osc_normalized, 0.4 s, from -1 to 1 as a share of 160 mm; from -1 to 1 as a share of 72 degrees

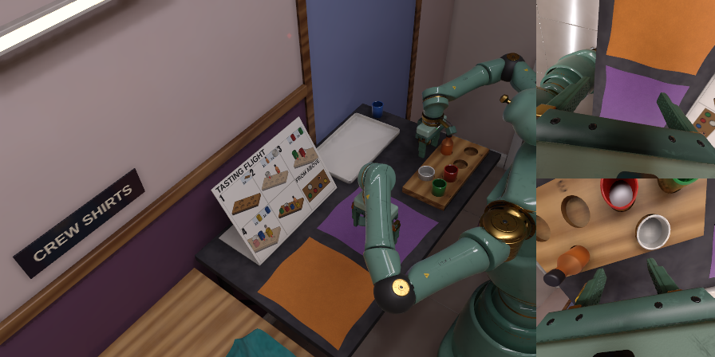R 470 -158 95, 0 0 -100, 8 100 0, 68. L 377 329 188, -1 0 -100, 100 -1 -1, 110. Base. Camera -80 1088 1276, 54 -48 -69, -74 -66 -12

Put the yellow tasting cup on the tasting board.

[0.325, -0.492, -0.008, 0.000, -0.002, -0.065, -0.24, 0.000, 0.000, 0.000, 0.000, 0.000, 0.000, -1.00, 0.000, 0.000, 0.000]
